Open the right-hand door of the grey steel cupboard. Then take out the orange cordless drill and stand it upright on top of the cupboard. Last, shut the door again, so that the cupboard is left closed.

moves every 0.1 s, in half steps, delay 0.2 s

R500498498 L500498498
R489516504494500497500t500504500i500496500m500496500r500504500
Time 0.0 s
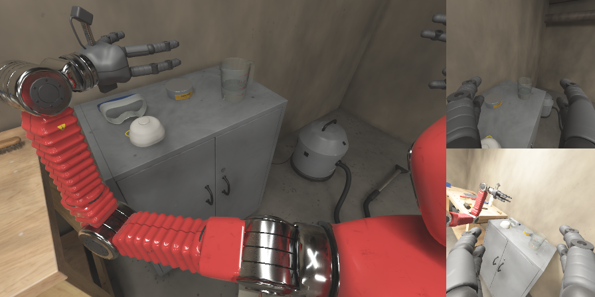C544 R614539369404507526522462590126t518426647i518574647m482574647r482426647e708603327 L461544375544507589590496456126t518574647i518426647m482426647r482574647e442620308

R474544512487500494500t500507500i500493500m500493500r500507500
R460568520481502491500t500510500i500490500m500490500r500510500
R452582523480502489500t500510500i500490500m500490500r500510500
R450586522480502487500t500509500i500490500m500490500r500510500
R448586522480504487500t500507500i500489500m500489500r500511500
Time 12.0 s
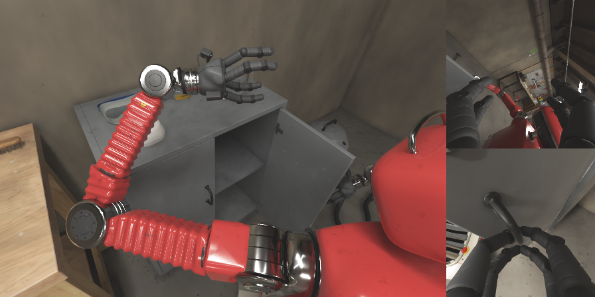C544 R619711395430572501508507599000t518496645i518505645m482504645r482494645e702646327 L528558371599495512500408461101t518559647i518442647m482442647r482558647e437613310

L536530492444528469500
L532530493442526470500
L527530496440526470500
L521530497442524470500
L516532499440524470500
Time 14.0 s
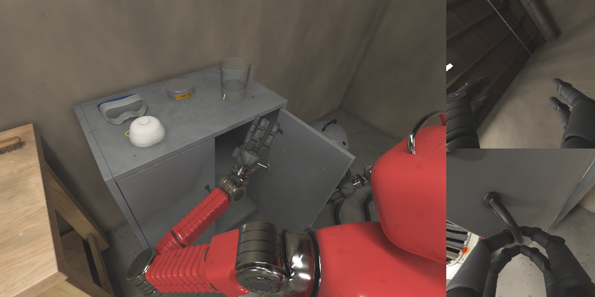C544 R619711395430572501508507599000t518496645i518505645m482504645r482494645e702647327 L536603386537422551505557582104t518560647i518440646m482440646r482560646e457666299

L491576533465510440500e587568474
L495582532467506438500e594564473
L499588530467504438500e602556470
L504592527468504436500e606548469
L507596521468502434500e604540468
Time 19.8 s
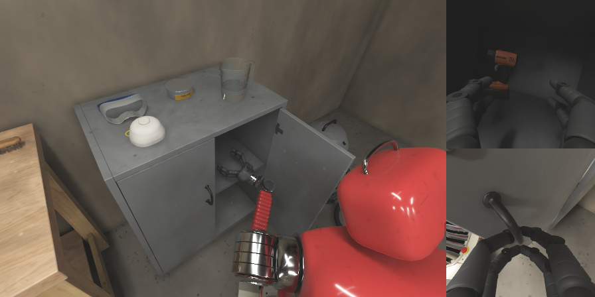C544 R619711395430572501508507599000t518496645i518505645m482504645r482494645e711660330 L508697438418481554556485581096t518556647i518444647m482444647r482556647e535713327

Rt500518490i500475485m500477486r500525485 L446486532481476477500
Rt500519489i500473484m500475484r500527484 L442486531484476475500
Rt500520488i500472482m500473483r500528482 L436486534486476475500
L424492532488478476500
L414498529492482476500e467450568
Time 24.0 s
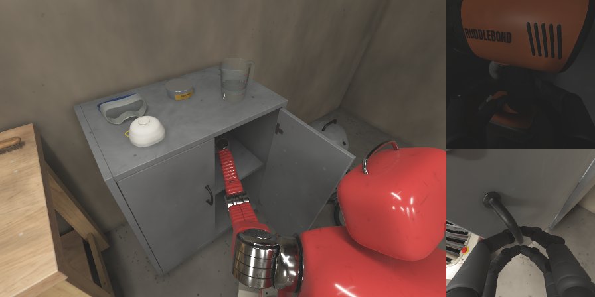C544 R619711395430572501508507599000t519496646i518505645m482504645r482494645e711660330 L450701457405525518517495598054t518528647i518458647m482471647r482527647e521686366

L507474497t500469486i500543485m500546476
L517462497t500472487i500534487r500458478
L532452493r500459478
L544454491
L550468490
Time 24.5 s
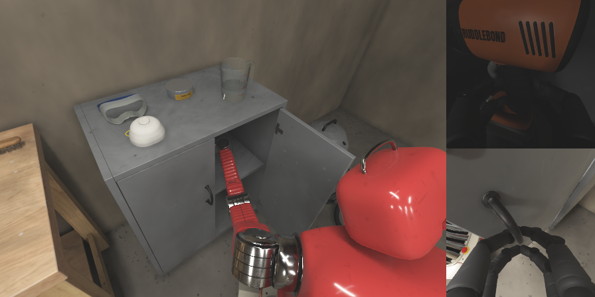C544 R619711395430572500508507599000t519496646i518505645m482504645r482494645e711660330 L452699457405525518517495598039t519524646i518469645m482471647r482524646e523687365

L548478490e522508491
L549486488
L536488492
L517488497
hold
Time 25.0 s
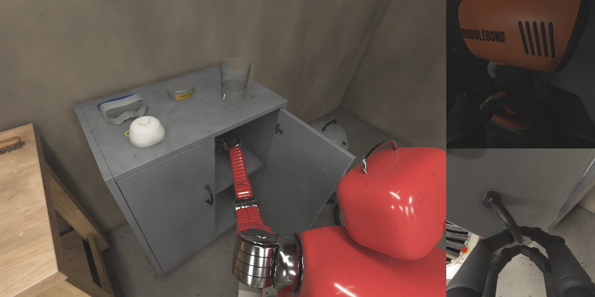C544 R619711395430572500508507599000t519496646i518505645m482504645r482494645e711660330 L465694454405525518517494598039t519524645i518469645m482471647r482524646e531690363

hold
hold
L503490496498500502500
hold
L504490499i500536486r500459479
hold
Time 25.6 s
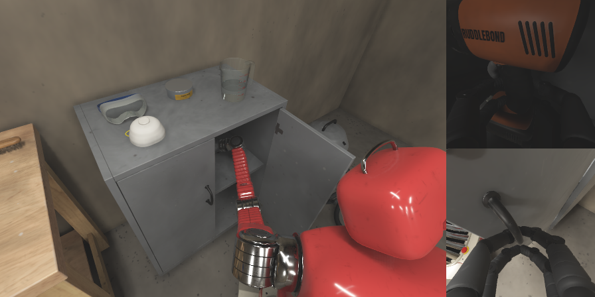C544 R619711395430572500508507599000t519496646i518505645m482504645r482494645e711660330 L467694454405525518517495598039t519524645i518469645m482471647r482524646e532690363

L502490498498500502500
hold
L505490497498502502500
L529488495498508502500
L558486491498516502500
L585484487500522502500
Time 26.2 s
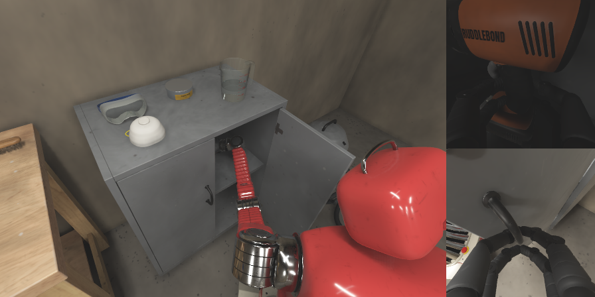C544 R619711395430572500508507599000t519496646i518505645m482504645r482494645e711660330 L467693454405525518517495598039t519524645i518469645m482471647r482524646e532690362

L598482481500526502500
L603480478498526502500e546534443
L602476472500524502500
L600470468500524502500e531528446
L597468463500522502500e512526451
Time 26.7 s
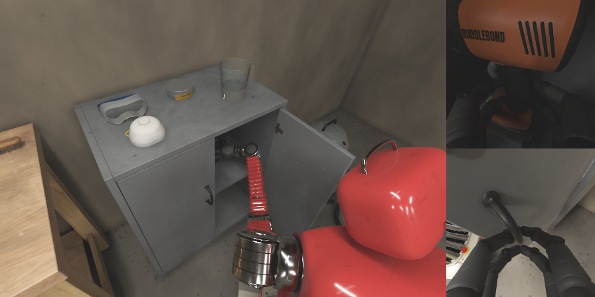C544 R619711395430572500508507599000t519496646i518505645m482504645r482494645e711660330 L490692451411525537537496593039t519524645i518469645m482471647r482524646e544699350

L594464456500518502500e497524457
L591460452500516502500e502520462
L584454445498514502500e499516469
L581450438498512502500e502512472
L569444436500508502500e499508484
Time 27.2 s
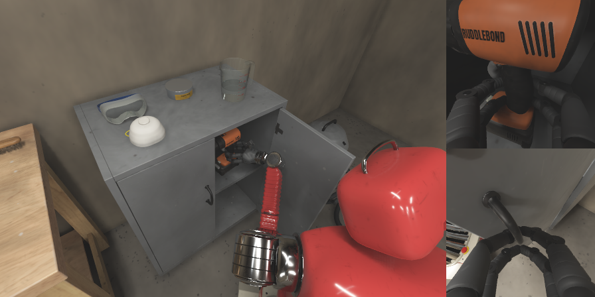C544 R619711395430572500508507599000t519496646i518505645m482504645r482494645e711660330 L517685441420524554555495583039t519524645i518469645m482471647r482524646e548706337

L563440433500506502500e506504487
L554432432500504502500e523500485
L546422430e534494487
L531412434500502502500e520490511
L520406440t499473488i501536485m501547475e507484532
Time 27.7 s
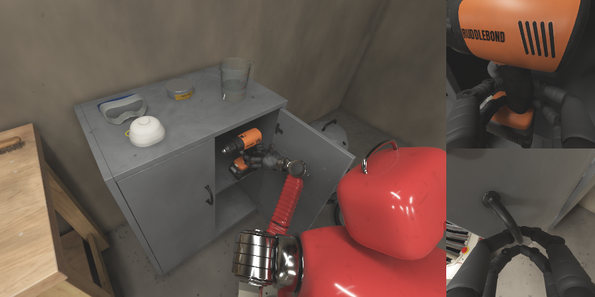C544 R619711395430572500508507599000t519496646i518505645m482504645r482494645e711660330 L536671423425525561562495578039t519524645i518469645m482471647r482524646e551708330

L506398448e514476541
L497394457e529468543
L490392464500500502500i501536485m501547475r501460480e535460548
L487388469e536450554
L486386473499500504500e523440569
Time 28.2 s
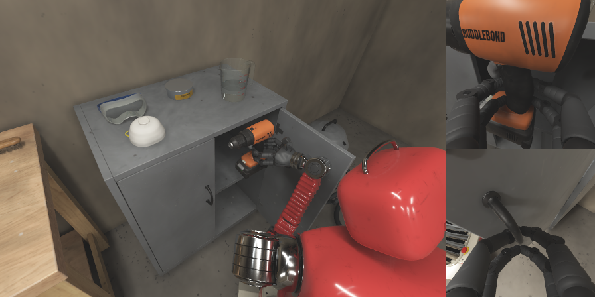C544 R619711395430572500508507599000t519496646i518505645m482504645r482494645e711660330 L540645407426525562563495577039t518524645i518469645m482471647r482523646e559699340

L485386477e507432582
L481386481e509424582
L476386484502500502500e517418570
L469388489e517416559
L461392494e509414554
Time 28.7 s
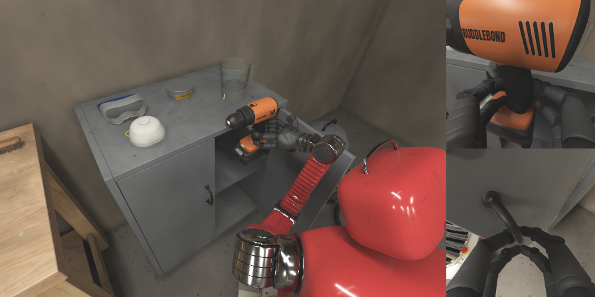C544 R619711395430572500508507599000t519496646i518505645m482504645r482494645e711660330 L536619402426524562563496577039t518524646i518469645m482471647r482523646e564684356

L447400500e498418552
L436410508e482426550
L422424518
L415442525500498502500
L406458531
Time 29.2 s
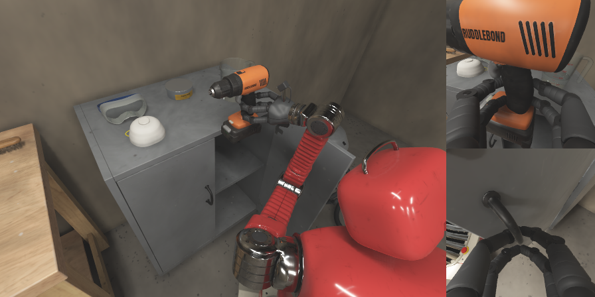C544 R619711395430572500508507599000t519496646i518505645m482504645r482494645e711660330 L523593402426524563563495577039t518524646i518469645m482471647r482523646e565660371

L407476536e460486522
L415492537500498502500
L429506535
L449516528
L467522519
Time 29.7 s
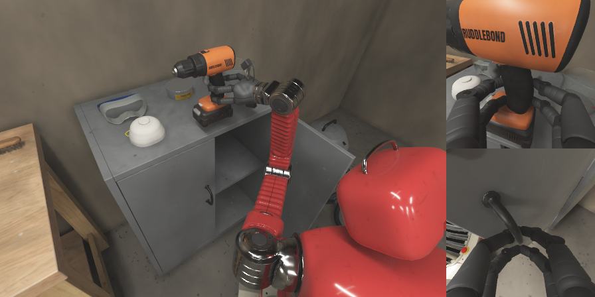C544 R619711395430572500508507599000t519496646i518505645m482504645r482494645e711660330 L498586412425525561562495578039t518524646i518469645m482471647r482523646e554651379

L480522511
L489520506
L493518503
L498514500
L500510498
